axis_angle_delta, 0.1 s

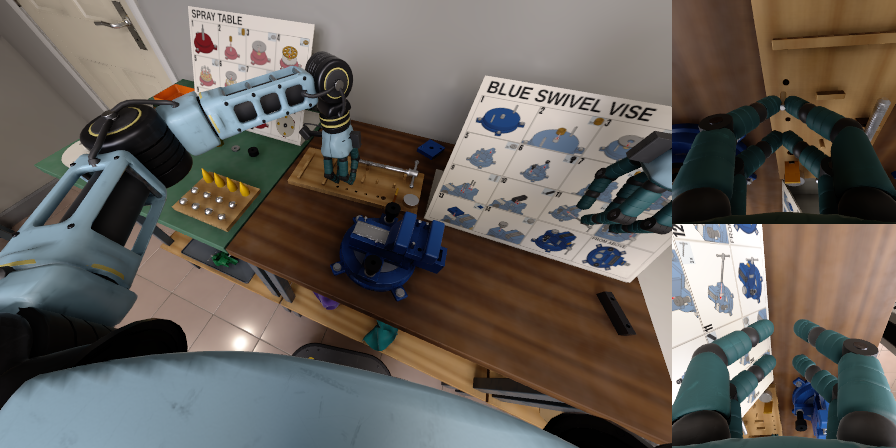R 401 -350 181, 0 0 -100, -98 22 0, 16, tips 19 -16 131, 19 16 131, -19 16 131, -19 -16 131. L 528 69 59, -4 -17 -99, 98 -22 0, 1, tips 18 7 131, 19 -10 131, -19 -7 130, -19 4 130. Base. Camera 124 12 456, 55 11 -83, 19 -98 0

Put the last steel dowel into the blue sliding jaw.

right position: 0.0 0.0 0.0; gripper: 1.6; thumb: 0.0 0.0 0.0; index: 0.0 0.0 0.0; middle: 0.0 -0.1 0.0; ring: 0.0 0.0 0.0
left position: -2.8 -2.4 4.1; rotation: -0.94 0.33 0.00 1.1; gripper: 0.0; thumb: 0.0 -0.8 -0.4; index: 0.0 1.3 -0.6; middle: 0.0 1.1 -0.5; ring: 0.0 -1.2 -0.6
base: 0.0 0.0 0.0
